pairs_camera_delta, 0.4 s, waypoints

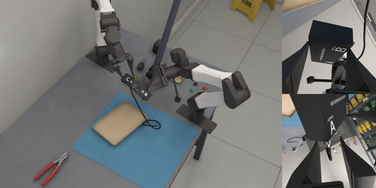R -57 -77 1653, 43 90 6, 90 -43 9, 42. L 37 -15 1717, -94 34 -9, 10 1 -99, 74. Camera 1395, 6 -68 -74

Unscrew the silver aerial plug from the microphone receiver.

R: position x=-2 y=+9 z=+4 rotation rx=-1.9 ry=-0.5 rz=+43.7 | L: position x=+0 y=+0 z=+0 grip=-5
